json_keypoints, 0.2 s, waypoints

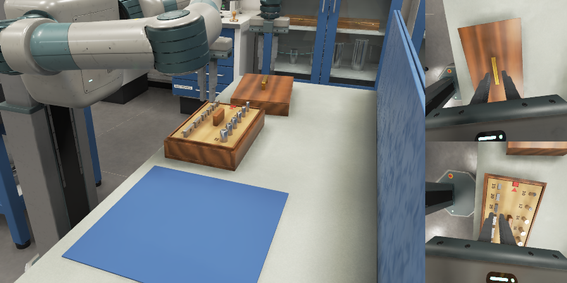R 430 59 112, 0 0 -100, 100 -3 0, 16. L 523 402 120, 0 0 -100, 99 11 0, 32. Base. Camera 788 -891 484, -30 84 -45, 94 34 0
{"right": {"points": [429.2, 58.5, 232.2, 411.7, 59.2, 112.1, 447.7, 58.3, 112.3]}, "left": {"points": [523.2, 401.8, 240.2, 548.7, 404.5, 120.2, 497.2, 398.8, 120.3]}, "base": [0.0, 0.0, 0.000]}

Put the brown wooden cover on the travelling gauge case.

{"right": {"points": [440.5, -1.2, 252.2, 422.7, -0.6, 132.2, 458.7, -1.5, 132.2]}, "left": {"points": [521.0, 400.6, 218.2, 546.8, 403.8, 98.3, 495.3, 398.1, 98.2]}, "base": [0.2, 0.0, -0.001]}
